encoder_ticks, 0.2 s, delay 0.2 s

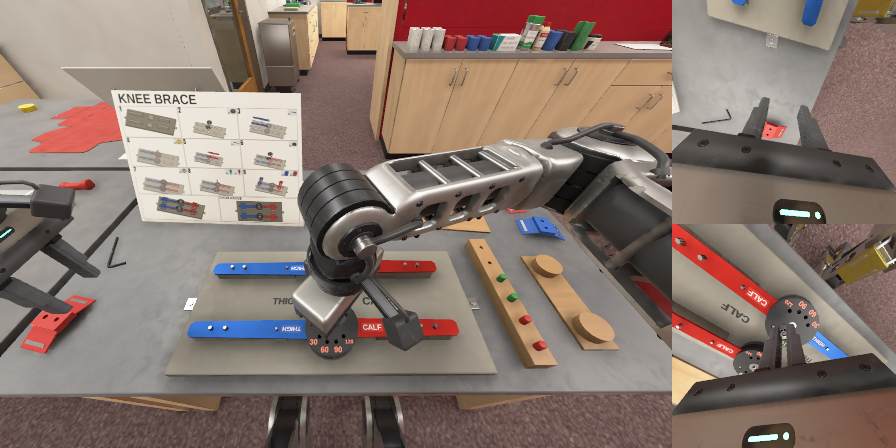R joints 84 15 -87 127 -93 95 -119, 250 -6 92, 0 0 -100, -78 62 0, 9. L joints 117 97 -102 137 -81 103 -48, 261 350 151, 0 0 -100, -100 -1 0, 40. Torso joints 332. Base. Head 0 47. Camera 120 0 425, 68 0 -73, 0 -100 0
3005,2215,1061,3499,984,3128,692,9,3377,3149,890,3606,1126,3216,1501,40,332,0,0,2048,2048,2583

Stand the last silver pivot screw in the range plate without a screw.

2996,2183,1043,3485,966,3119,615,0,3377,3149,890,3606,1127,3216,1501,40,332,0,0,2048,2048,2582
